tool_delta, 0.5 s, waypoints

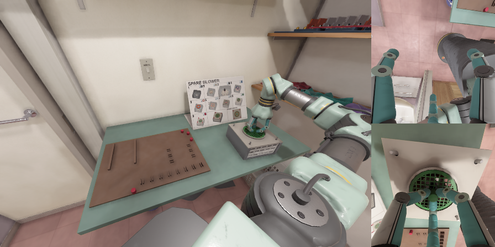R 369 413 515, 2 100 1, -21 1 -98, 15, tips 0 -15 146, 13 8 146, -15 8 146. L -396 181 -45, 0 100 0, 58 0 81, 142, tips 0 82 147, 71 -41 147, -71 -41 147. Base. Head -42 36. Camera 527, 0 59 81, 100 0 0

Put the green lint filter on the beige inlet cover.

R500500499500500500505t500497500i503501500m497502500 L500500500 B500500500
